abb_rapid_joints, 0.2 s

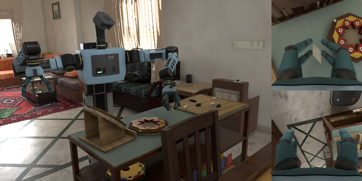R joints 129 98 -104 113 -85 115 106, 337 -464 1061, 0 0 -100, 0 100 0, 112, tips 19 -66 131, 19 66 131, -19 66 131, -19 -66 131. L joints 102 66 -119 116 -120 42 -38, 543 234 906, 57 -20 -80, -24 -97 7, 20, tips 19 18 131, 19 -18 131, -19 -18 131, -19 19 131. Torso joints 676. Base. Camera 1638 -564 1342, -86 44 -24, 46 88 -4
T_ROB_R: MoveAbsJ [129.3,98.4,-103.9,112.6,-85.2,115.2,105.9], vmax, fine, tool0;
T_ROB_R: g_MoveTo 111.7;
T_ROB_R: Set_thumb [18.6,-65.9,131.1];
T_ROB_R: Set_index [18.6,65.8,131.2];
T_ROB_R: Set_middle [-18.6,65.8,131.2];
T_ROB_R: Set_ring [-18.6,-65.8,131.2];
T_ROB_L: MoveAbsJ [102.0,66.0,-118.8,115.6,-120.3,41.8,-38.0], vmax, fine, tool0;
T_ROB_L: g_MoveTo 20.3;
T_ROB_L: Set_thumb [18.6,18.4,130.8];
T_ROB_L: Set_index [18.6,-18.2,131.3];
T_ROB_L: Set_middle [-18.6,-18.3,131.0];
T_ROB_L: Set_ring [-18.6,19.1,130.8];
Set_torso [675.9];
Set_base [0.0,0.0,0.0];

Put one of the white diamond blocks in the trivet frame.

T_ROB_R: MoveAbsJ [129.3,98.5,-103.9,112.5,-85.2,115.2,105.8], vmax, fine, tool0;
T_ROB_R: Set_thumb [18.6,-65.8,131.2];
T_ROB_R: Set_index [18.6,65.7,131.2];
T_ROB_R: Set_middle [-18.6,65.7,131.2];
T_ROB_R: Set_ring [-18.6,-65.7,131.2];
T_ROB_L: MoveAbsJ [97.7,53.7,-113.7,117.1,-130.5,52.3,-12.5], vmax, fine, tool0;
T_ROB_L: g_MoveTo 20.5;
T_ROB_L: Set_thumb [18.6,18.4,131.6];
T_ROB_L: Set_index [18.6,-18.4,131.4];
T_ROB_L: Set_middle [-18.6,-13.7,129.3];
T_ROB_L: Set_ring [-18.6,14.9,129.3];
Set_base [0.1,0.3,0.0];
